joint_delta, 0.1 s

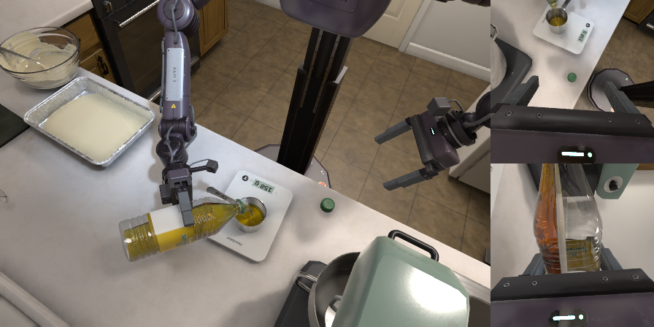R joints 56 20 -102 47 37 19 -13, 712 -12 124, 68 73 0, -6 5 100, 71. L joints 109 97 -109 123 -62 20 56, 408 288 234, 25 -53 -81, -91 -42 0, 110. Torso joints 884. Camera 898 197 750, -52 -25 -82, -50 87 5

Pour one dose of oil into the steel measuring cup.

R498500502499502502503496 L500501500500500500500500
